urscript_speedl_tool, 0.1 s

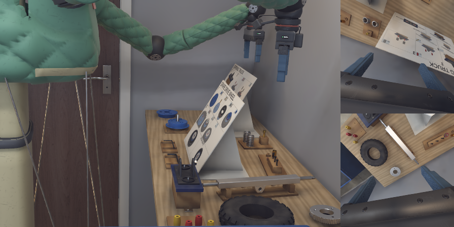R 321 202 1279, 0 100 1, 29 0 96, 110. L 362 248 2002, 0 100 0, -23 0 97, 110. Base. Camera 591, 1 25 97, 100 -3 0

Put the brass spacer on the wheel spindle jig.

speedl(in_tool([-0.001, -0.010, 0.001, 0.00, 0.00, 0.00]), a=5) # right
rq_move(0) # right
speedl(in_tool([0.004, -0.009, -0.005, 0.00, 0.00, 0.00]), a=5) # left
rq_move(0) # left
set_base([-0.071, -0.195, 0.31])
